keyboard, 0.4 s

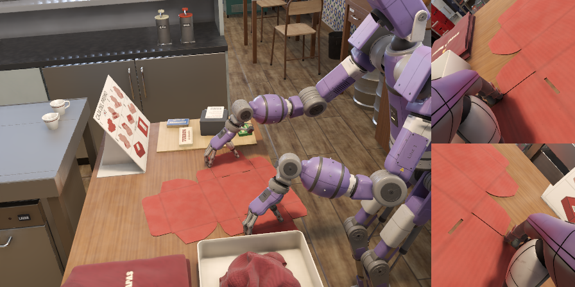R -22 925 1407, 6 99 11, -95 10 -30, 96, tips 15 -12 123, 21 107 124, 3 108 125, -13 107 122. L 101 925 1016, 12 99 -5, 94 -9 33, 96, tips 15 12 123, 21 -106 124, 4 -106 125, -13 -107 122. Base. Camera 1764, -3 52 86, 100 6 0

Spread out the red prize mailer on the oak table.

R> d74 r1 w21 e10 index 1 -1 1 L> d10 w7 e9
